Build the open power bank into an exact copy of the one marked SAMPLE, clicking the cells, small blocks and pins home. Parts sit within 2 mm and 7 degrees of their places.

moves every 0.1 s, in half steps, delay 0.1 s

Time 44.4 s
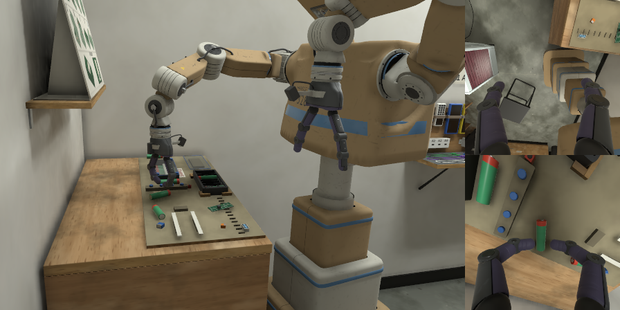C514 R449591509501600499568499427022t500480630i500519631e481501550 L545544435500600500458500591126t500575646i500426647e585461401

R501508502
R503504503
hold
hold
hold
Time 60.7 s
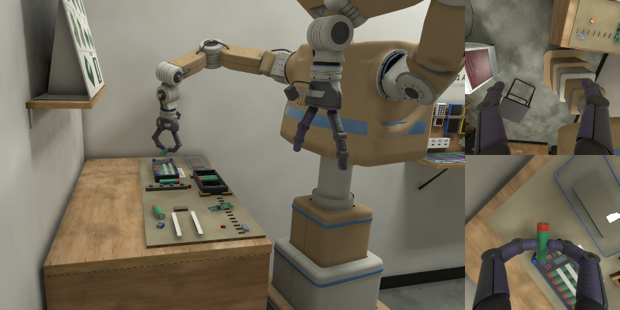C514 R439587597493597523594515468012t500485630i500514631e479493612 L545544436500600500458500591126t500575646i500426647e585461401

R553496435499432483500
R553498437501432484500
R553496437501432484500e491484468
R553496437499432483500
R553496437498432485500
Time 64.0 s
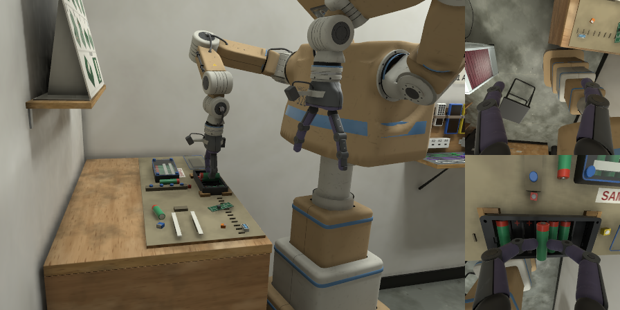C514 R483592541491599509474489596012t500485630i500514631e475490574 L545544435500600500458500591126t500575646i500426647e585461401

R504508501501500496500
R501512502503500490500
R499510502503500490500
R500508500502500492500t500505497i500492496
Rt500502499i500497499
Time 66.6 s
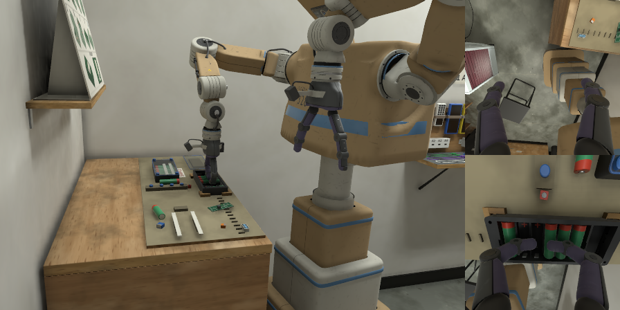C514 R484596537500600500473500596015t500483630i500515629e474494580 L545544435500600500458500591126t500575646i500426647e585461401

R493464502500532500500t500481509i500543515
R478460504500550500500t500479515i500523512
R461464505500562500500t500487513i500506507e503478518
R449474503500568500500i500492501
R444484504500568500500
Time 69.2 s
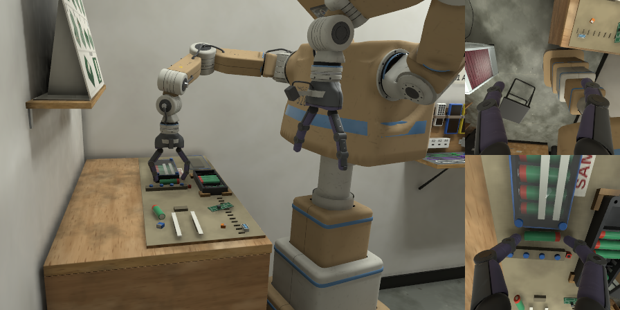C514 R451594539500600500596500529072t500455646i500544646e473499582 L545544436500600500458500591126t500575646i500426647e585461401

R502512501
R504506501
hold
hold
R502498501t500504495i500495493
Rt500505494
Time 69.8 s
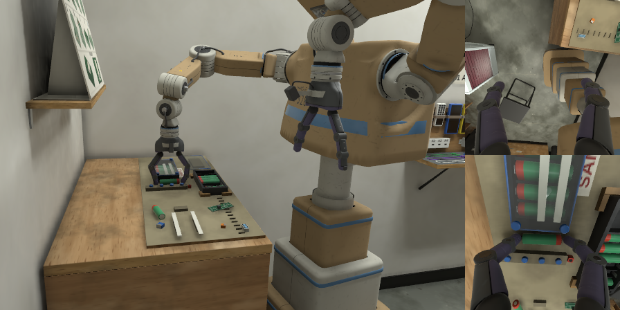C514 R451596539500600500596500530072t500455646i500544646e473501581 L545544436500600500458500591126t500575646i500426647e585461401

R502498501t500505493i500495493
Rt500504493i500496493
Rt500503500i500496500
Rt500505503i500491501
Rt500509503i500486501
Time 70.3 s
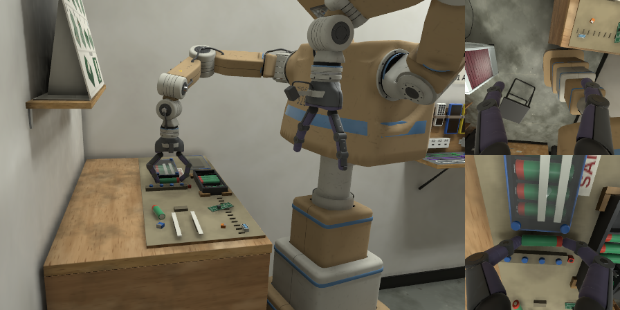C514 R451597539500600500596500529062t500460638i500539638e473501581 L545544436500600500458500591126t500575646i500426647e585461401

hold
Rt500511496i500486496
R502488501
R502476501e499482498
R504458501e502470499
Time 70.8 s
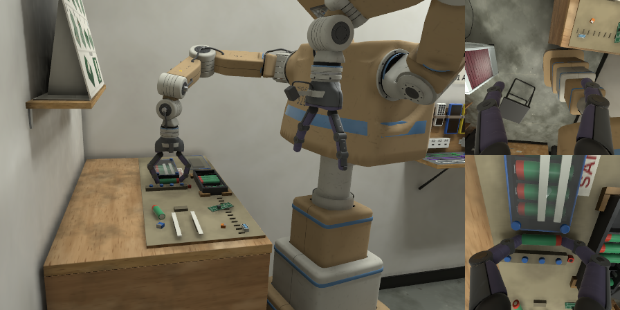C514 R451596539500600500596500529060t500461641i500537640e473500582 L545544436500600500458500591126t500575646i500426647e585461401

R506444494
R521456460
R535474425
R541492408
R540506410
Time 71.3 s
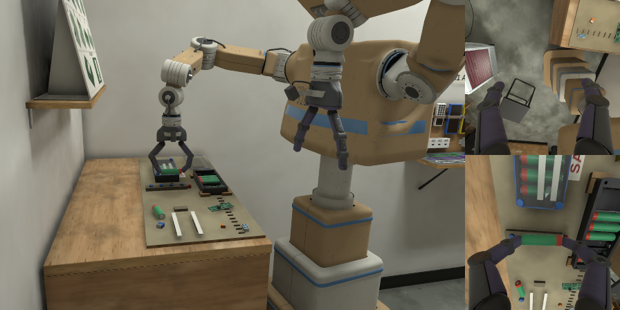C514 R454586531500600500596500530060t500461640i500537639e474494576 L545544436500600500458500591126t500575646i500426647e585460401

R532526437
R519538466
R507536490
R502528501
R501518502
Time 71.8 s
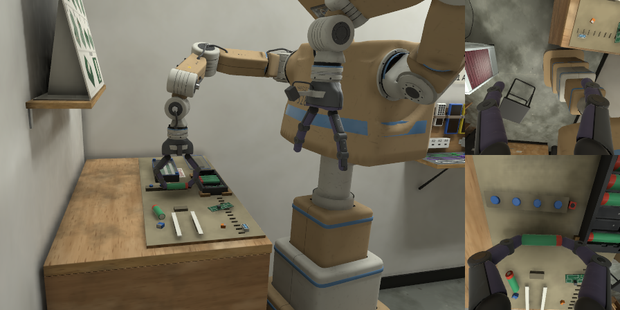C514 R461593516500600500596500529060t500461640i500537639e476500562 L545544435500600500458500591126t500575646i500426647e585460401

R501510502
R501504502
R501502502
hold
hold
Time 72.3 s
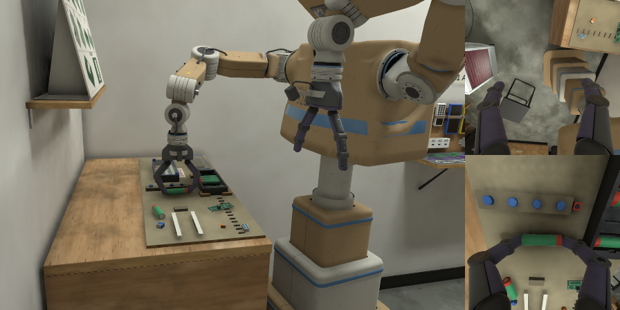C514 R461597516500600500596500529060t500461640i500537639e476502562 L545544435500600500458500591126t500575646i500426647e585460401

hold
Rt500505500i500493499
Rt500499500i500499500
Rt500499502i500502503
Rt500499504i500503505
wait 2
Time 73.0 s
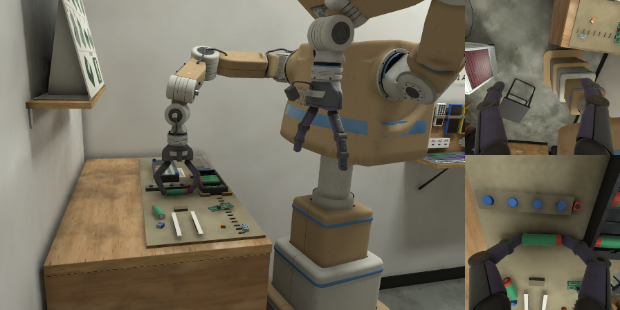C514 R460597516500600500596500529064t500459642i500540642e476502562 L545544435500600500458500591126t500575646i500426647e585460401

Rt500499501
hold
R503492503
R503482503
R501474502500494500500t500505494i500490486
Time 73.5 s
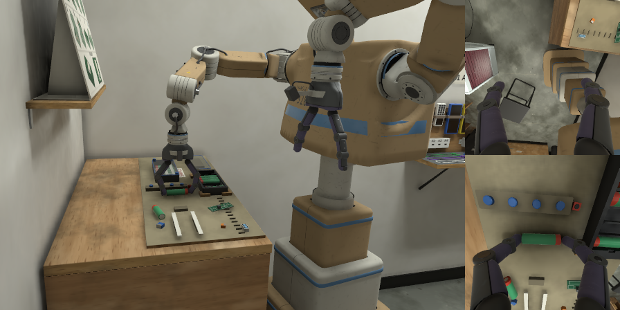C514 R461596516500600500596500530066t500458645i500541644e476502562 L545544435500600500458500591126t500575646i500426647e585460401

R501472502500480500500t500509489
R501476502500462500500t500510486i500491488
R501482502500444500500t500508491i500491496
R501486502500434500500t500505495i500489499
R504486501500432500500i500495500
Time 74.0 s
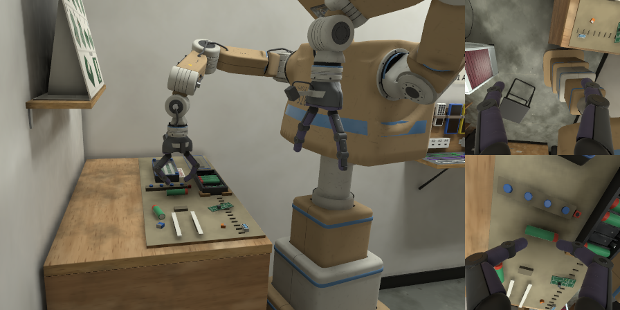C514 R460590516500600500581500559041t500470631i500527631e476497562 L545544435500600500458500591126t500575646i500426647e585460401

R503488503500430500500t500504499i500495500e508474488
R501490502500428500500t500506500i500497500e508476488
R501496502500430500500t500508500
R502504501500432500500t500505500
R501508502500432500500t500503500
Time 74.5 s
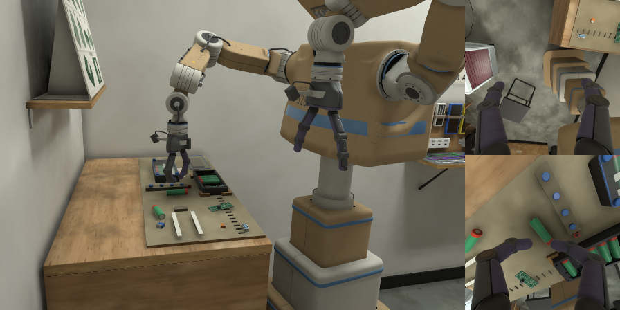C514 R461589516500600500529500596026t500478630i500520631e478491561 L545544435500600500458500591126t500575646i500426647e585461401

R501508502500434500500t500498500i500499500e499510496
R501506502498442499500t500500499i500496498e499514498
R501506502498456499500t500502500i500499500e498514499
R501504502499470502500t500503499i500497499
R503504503499482502500t500502501i500502501
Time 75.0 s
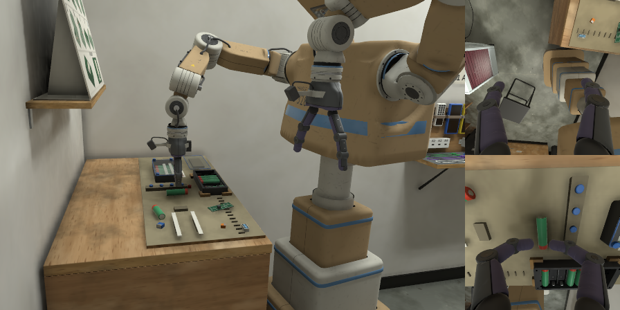C514 R460592516500600500477500597021t500479630i500517630e478492560 L545544435500600500458500591126t500575646i500426647e585461401

R504506501500490500500
R502508501
R501506502
hold
hold
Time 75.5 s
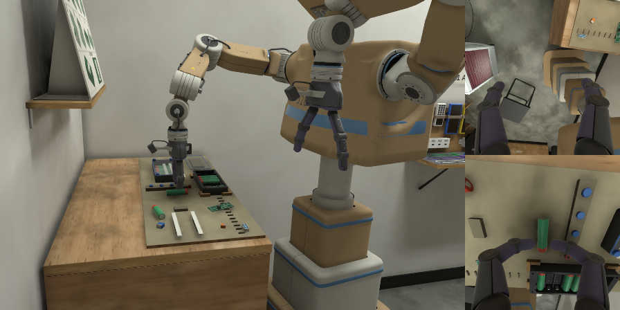C514 R461594516500600500471500596022t500480630i500519631e478494560 L545544435500600500458500591126t500575646i500426647e585461401

R501498502
hold
R502502501
R500508500
R499514502
R499516502
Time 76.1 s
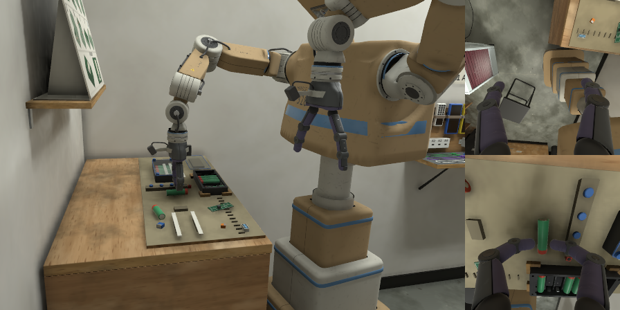C514 R460595516500600500471500596022t500481630i500519631e478495559 L545544435500600500458500591126t500575646i500426647e585461401

R501514502
R501508502
R501504502t500505500i500495500
hold
Ri500495500
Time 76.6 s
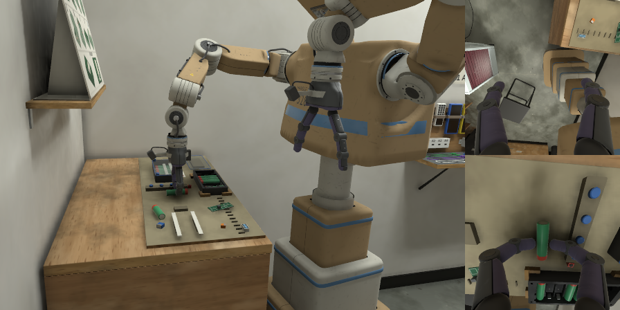C514 R460599516500600500471500596018t500483630i500517631e478497559 L545544435500600500458500591126t500575646i500426647e585461401

Rt500503500i500495500
Rt500499499i500499499
Rt500501498i500496498
Rt500504496i500492495
Rt500506497i500491495
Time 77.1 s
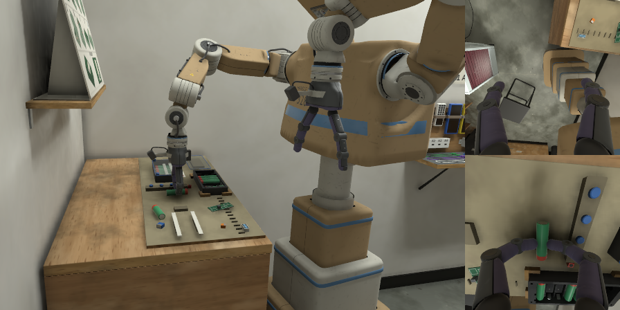C514 R460599516500600500471500596013t500484630i500514630e478497559 L545544435500600500458500591126t500575646i500426647e585461401

R502490501t500505497
R501480502t500506497i500490495
R501474502500508500500
R503474503500526500500
R506476506500546500500
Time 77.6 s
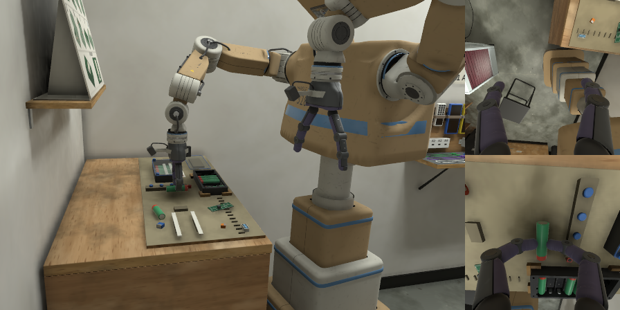C514 R460595516500600500476500597012t500485630i500514630e478495559 L545544435500600500458500591126t500575646i500426647e585461401

R508474507500562500500
R514474510500570500500
R517476514500572500500
R520482517500572500500
R521486519500574500500
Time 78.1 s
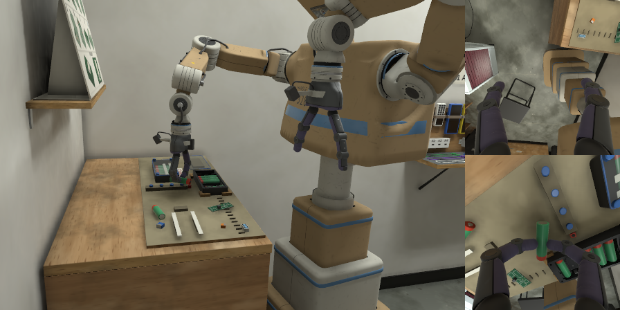C514 R463589518500600500535500594012t500485630i500514630e476494564 L545544435500600500458500591126t500575646i500426647e585461401

R521488519501572498500
R523490520501572498500e497500516
R525494520500572500500e497496516
R526494518500572500500e498498514
R524494518501570498500e498498512
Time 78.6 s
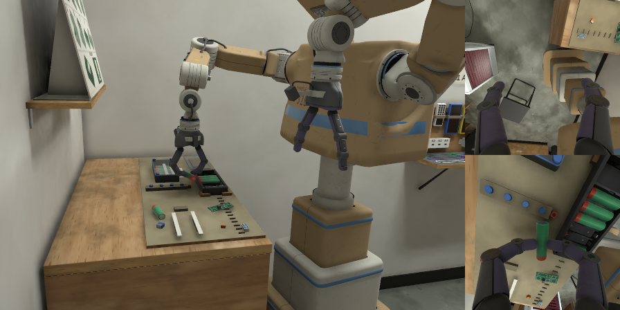C514 R468587523499600500583501556012t500485630i500513630e475495571 L545544435500600500458500591126t500575646i500426647e585461401

R523498520501572498500e498498514
R523496520500572500500e497502516
R523498520500574500500e498498514
R525498520501572498500e498494512
R525498520501572498500e498498514
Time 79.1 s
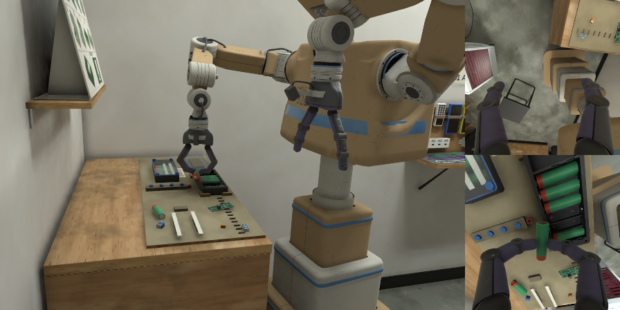C514 R475587528500600500599500485012t500485630i500513630e474494576 L545544435500600500458500591126t500575646i500426647e585460401

R523498520500572500500e497506516
R524498518500572500500e498506514
R524498518500574500500e502490507
R523498520501574498500e502490507
R522500517501568498500
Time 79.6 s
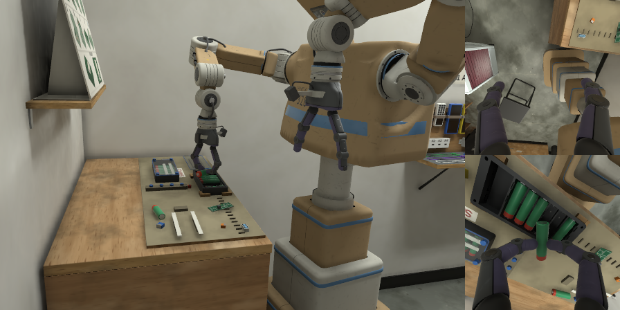C514 R481587532499600500568500426012t500485630i500513630e474493579 L545544435500600500458500591126t500575646i500426647e585461401

R518502516500558500500
R515504513500546500500
R510504507500532500500
R505506504501520498500
R504508501
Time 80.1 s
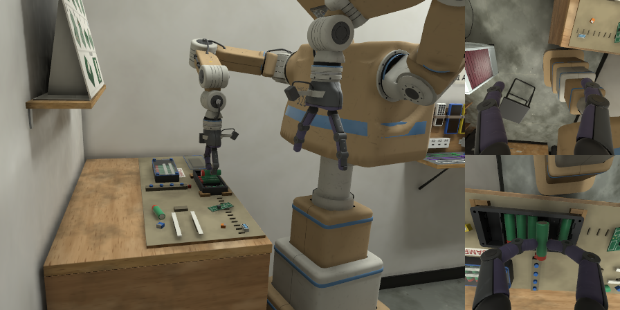C514 R485588535500600500529500404012t500485630i500513630e473495581 L545544435500600500458500591126t500575646i500426647e585461401

R502508501500502500500
R502506501
R502504501
hold
hold
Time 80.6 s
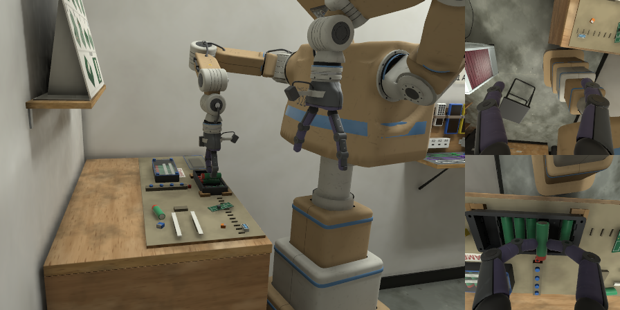C514 R485591535500600500527500404012t500485630i500513630e473497581 L545544435500600500458500591126t500575646i500426647e585461401

hold
R502504501498502508500
R502512501496500513500
R504510501497500510500
R506504502499500502500
R504506501502500494500
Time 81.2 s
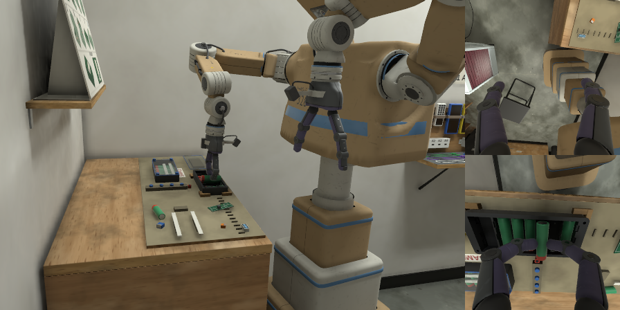C514 R485593535494600499527500404012t500485630i500513630e473498580 L545544435500600500458500591126t500575646i500426647e585461401

R502508501501500490500
R499508502501500490500
R499506502502500492500t500505498i500492496
Rt500502499i500497499
Rt500499500i500501500
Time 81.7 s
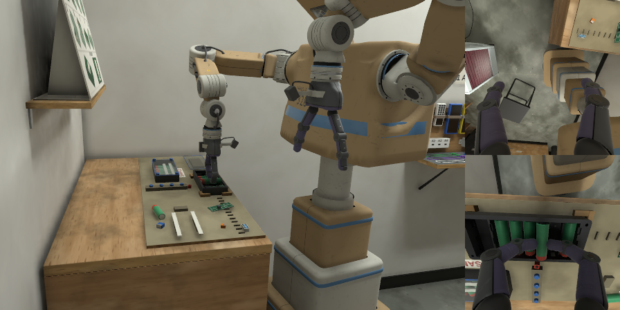C514 R485595535501600500527500404012t500485630i500513630e473500580 L545544435500600500458500591126t500575646i500426647e585461401

R502490499t500498500i500502500
R504482495
R506484487499500502500t500499500i500502500
R507492483499502504500
R505504489
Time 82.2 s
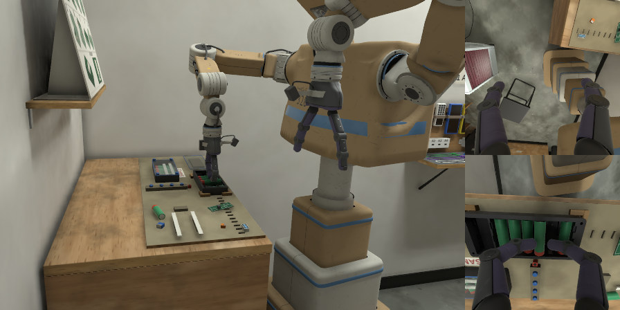C514 R485593534501600500527500404016t500483630i500515630e473499579 L545544436500600500458500591126t500575646i500426647e585461401

R503516497
R502520501
R501520502
R501514502t500499502
Rt500498504
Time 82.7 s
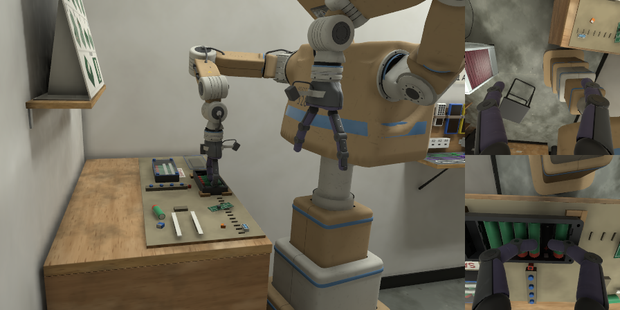C514 R486596532500600500526500403014t500485627i500516630e473501577 L545544435500600500458500591126t500575646i500426647e585461401

Rt500498505
Rt500497506
R502506501
R502500501t500496507
R502490501498498499500t500496504e499488502
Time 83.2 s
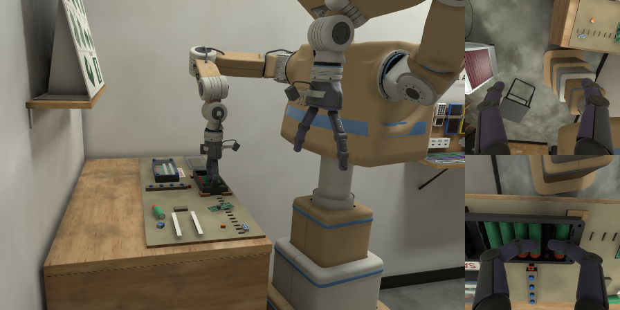C514 R486596532500600500526500403014t500486627i500516630e473501577 L545544435500600500458500591126t500575646i500426647e585461401

R496474505498492499500t500500501i500496499
R492460512500486500500t500500499i500499500
R480464523500480500500
R469478532500478500500
R472492529500482500500
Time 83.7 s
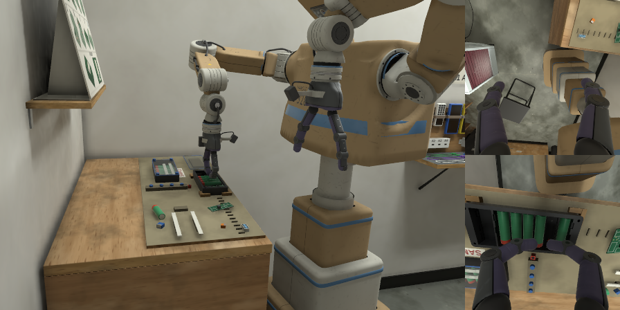C514 R484591533500600500533500406013t500484630i500514630e473496581 L545544435500600500458500591126t500575646i500426647e585460401

R482496519500488500500
R493498510
R498498506
hold
hold
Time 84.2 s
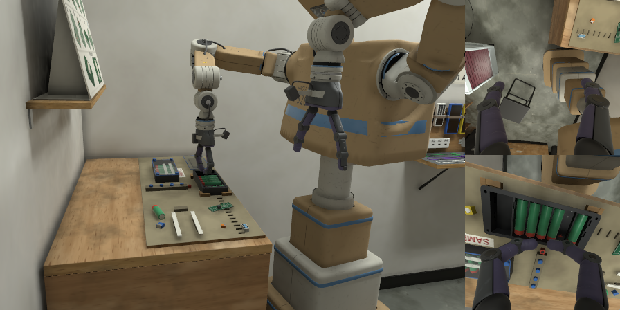C514 R478589539500600500544500410014t500484630i500515630e473495586 L545544435500600500458500591126t500575646i500426647e585460401

B500501500
B501508500
B503520501
B505533502
B506545502
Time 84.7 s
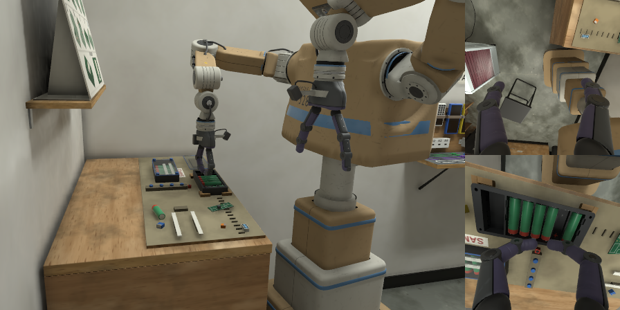C514 R480589534500600499544499410014t500484630i500515630e475495582 L546544431500600499458501591126t500575646i500426647e586460397

B507554502
B508558502
B508559502
B507554502
B506548502
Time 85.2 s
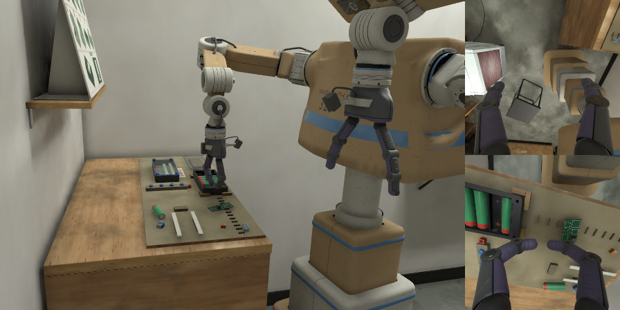C514 R489589504500600500545500411014t500484630i500515630e483495554 L556544401500600500457500590126t500575646i500426647e596460370

B505538502
B504524501
B502510501
hold
hold
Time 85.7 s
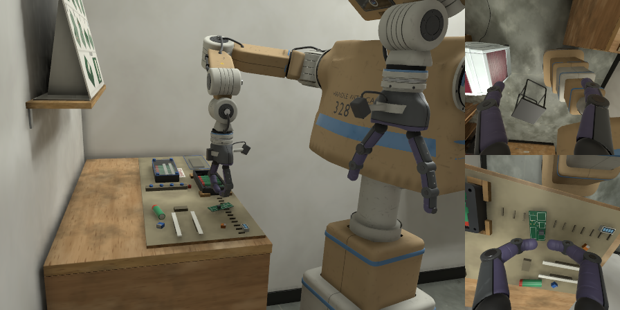C514 R493589490500600500545500411014t500484630i500515630e488495538 L561544387500600500456500590126t500575646i500426647e601460354

hold
hold
hold
hold
hold
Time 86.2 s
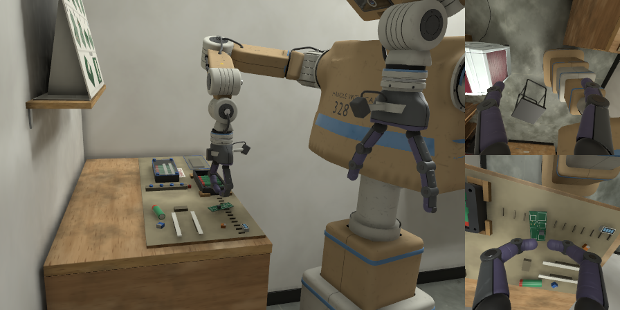C514 R493589490500600500545500411014t500484630i500515630e488495537 L561544387500600500456500590126t500575646i500426647e602460354

R501508502
R499518502
R499518502
R500510500
R502504501500500500500
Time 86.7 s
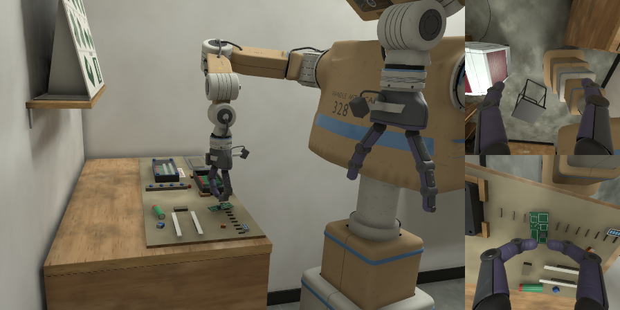C514 R493593490500600500545500411014t500484630i500515630e487497537 L561544388500600500456500590126t500575646i500426647e602460354

hold
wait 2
R502504501500498500500
R502512499
R502516499
R502516501
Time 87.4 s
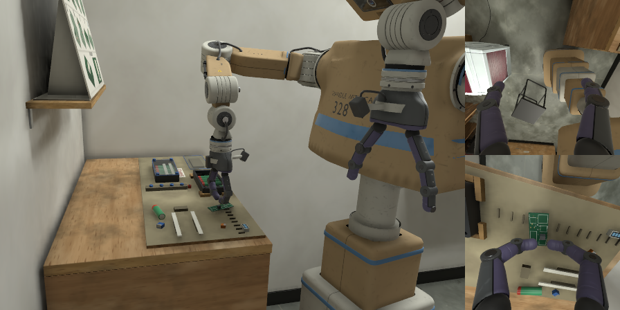C514 R493595490500600500546500411014t500484630i500515630e487499536 L561544388500600500456500590126t500575646i500426647e602460354

R501512502
R502506501t500505500i500496500
R502502501
Ri500495500
Rt500504500i500495500
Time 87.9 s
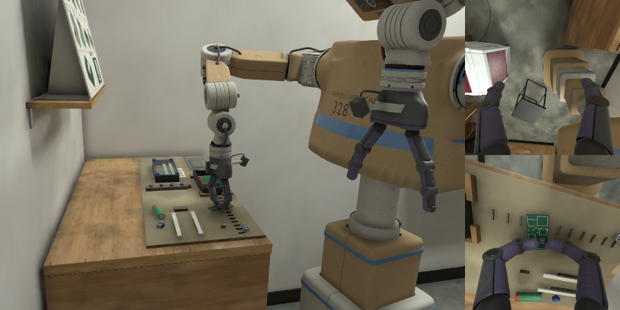C514 R493598490500600500546500411008t500488630i500512630e487501535 L561544388500600500456500590126t500575646i500426647e602460354

Ri500498500
Rt500501499i500497498
R502498501500498500500t500501498i500495497
R502494501500494500500t500503498i500494497
R501488502500490500500i500494497
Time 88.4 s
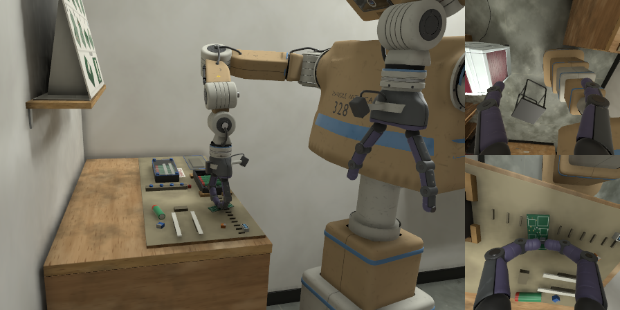C514 R493598490500600500546500411005t500489630i500510630e487501535 L561544388500600500456500590126t500575646i500426647e602460354

R499482504500476500500t500504498i500494497
R494482505500460500500t500505497i500493496
R489482507500442500500i500492496
R484484512500432500500t500506496i500491495e502480507
R479486514500426500500e501476509
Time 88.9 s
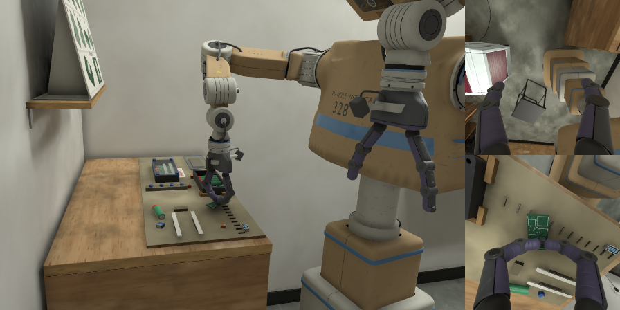C514 R492595490500600500566500425004t500489630i500510630e487498537 L561544388500600500456500590126t500575646i500426647e602460354

R477488514500426500500t500507496i500489494
R477492514500426500500
R477494514499426502500t500508495i500488493
R477494514499428502500
R477496514500426500500
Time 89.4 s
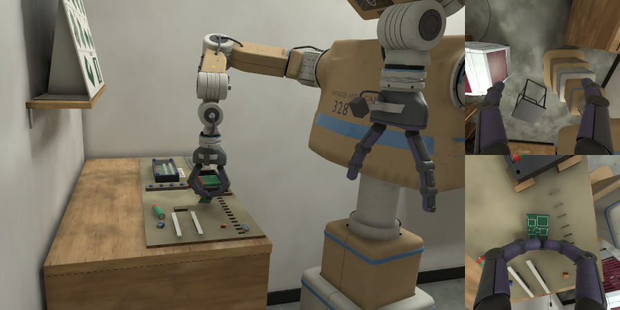C514 R486592494500600500599500483004t500489630i500510630e488493540 L561544388500600500456500590126t500575646i500426647e602460354

R477496514500426500500
R477496514500424500500
R477498514499428502500
R477498514499428502500
R476498516499426502500e500510506
